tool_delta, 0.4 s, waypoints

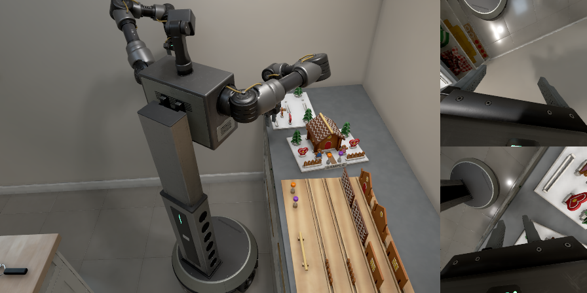R 163 1062 1328, 0 100 0, 68 0 73, 38. L -328 856 1701, 0 100 0, -80 0 60, 110. Base. Camera 1189, -7 67 74, 100 10 0

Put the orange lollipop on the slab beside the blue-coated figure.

R497500500500500500500 L500499500500500500500 B500500432
